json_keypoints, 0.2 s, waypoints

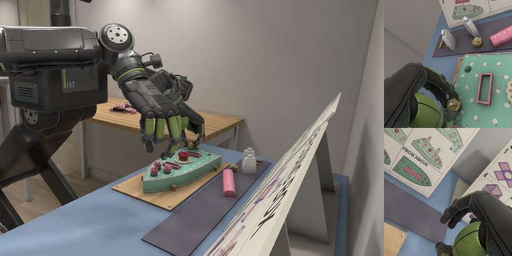R 557 -263 931, -1 0 -100, 98 -19 -1, 29, tips 15 25 124, 24 69 126, 7 69 125, -10 40 66, -21 39 59. L 487 78 840, 0 0 -100, -86 -51 0, 12, tips 14 -30 124, 26 -60 126, 5 -55 124, -10 -43 56, -22 -42 51. Base. Camera 809 -707 1104, -37 90 -24, 92 39 6
{"right": {"points": [558.0, -263.3, 1050.5, 533.5, -258.3, 930.7, 581.3, -267.4, 930.4], "thumb": [14.8, 25.0, 123.9], "index": [24.2, 68.8, 125.7], "middle": [6.6, 68.5, 125.1], "ring": [-10.1, 40.4, 65.7], "little": [-21.3, 39.0, 59.5]}, "left": {"points": [487.1, 78.5, 960.0, 473.7, 70.1, 839.9, 501.2, 86.6, 840.0], "thumb": [14.4, -30.5, 124.2], "index": [25.6, -59.9, 126.1], "middle": [5.4, -54.9, 124.3], "ring": [-10.0, -43.1, 55.7], "little": [-21.9, -41.7, 51.0]}, "base": [0.0, 0.0, 0.000]}

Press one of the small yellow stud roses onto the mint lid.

{"right": {"points": [558.2, -263.2, 1050.4, 533.6, -258.4, 930.6, 581.3, -267.5, 930.3], "thumb": [14.9, 24.9, 123.7], "index": [24.2, 68.6, 125.2], "middle": [6.3, 68.8, 124.9], "ring": [-10.1, 40.4, 65.9], "little": [-20.9, 39.1, 59.4]}, "left": {"points": [487.2, 76.8, 959.8, 470.9, 67.9, 839.9, 501.8, 86.0, 839.7], "thumb": [14.3, -27.4, 124.1], "index": [25.0, -63.0, 126.2], "middle": [4.2, -58.0, 124.3], "ring": [-10.1, -43.4, 55.4], "little": [-21.3, -40.9, 51.3]}, "base": [0.0, -0.2, 0.000]}
